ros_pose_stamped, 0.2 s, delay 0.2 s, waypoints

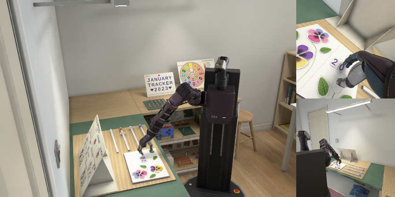R 413 -422 859, 0 12 -99, 47 -88 -10, 41, tips 13 13 105, 20 66 105, 5 66 106, -8 33 55, -18 33 50. Base. Camera 1783 -24 1819, -89 -24 -39, -25 97 -3
pose: {position: {x: 0.4130, y: -0.4219, z: 0.8590}, orientation: {x: -0.969, y: -0.242, z: -0.014, w: 0.056}}
gripper: {position: 0.0406}
thumb: {thumb_x: 0.0127, thumb_y: 0.0127, thumb_z: 0.1046}
index: {index_x: 0.0200, index_y: 0.0657, index_z: 0.1055}
middle: {middle_x: 0.0054, middle_y: 0.0660, middle_z: 0.1055}
ring: {ring_x: -0.0083, ring_y: 0.0334, ring_z: 0.0555}
little: {little_x: -0.0175, little_y: 0.0330, little_z: 0.0501}
base: {forward: 0.0000, left: 0.0000, turn_left: 0.000}

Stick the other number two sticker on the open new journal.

pose: {position: {x: 0.4033, y: -0.4244, z: 0.8640}, orientation: {x: -0.969, y: -0.243, z: -0.015, w: 0.052}}
gripper: {position: 0.0401}
thumb: {thumb_x: 0.0128, thumb_y: 0.0126, thumb_z: 0.1046}
index: {index_x: 0.0200, index_y: 0.0652, index_z: 0.1055}
middle: {middle_x: 0.0054, middle_y: 0.0653, middle_z: 0.1050}
ring: {ring_x: -0.0083, ring_y: 0.0334, ring_z: 0.0554}
little: {little_x: -0.0179, little_y: 0.0330, little_z: 0.0485}
base: {forward: 0.0000, left: 0.0000, turn_left: -0.001}
